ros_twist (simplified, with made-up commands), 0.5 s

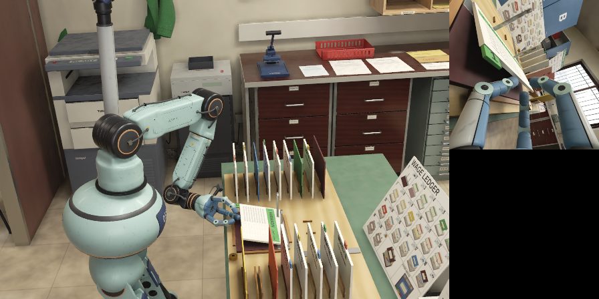R 341 4 63, 80 -60 -3, -46 -65 61, 23, tips 0 -20 147, 16 10 146, -16 9 147. Base. Camera 309 -1528 1058, 1 90 -44, 100 -4 -5

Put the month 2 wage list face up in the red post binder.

twist: {linear: {x: 0.021, y: 0.045, z: 0.158}, angular: {x: 0.22, y: 0.18, z: 0.02}}
gripper: {position: 0.025}
thumb: {thumb_x: 0.000, thumb_y: 0.000, thumb_z: 0.000}
index: {index_x: 0.000, index_y: 0.000, index_z: 0.000}
middle: {middle_x: -0.001, middle_y: 0.000, middle_z: -0.002}
cmd_vel: {linear: {x: 0.000, y: 0.000}, angular: {z: 0.000}}
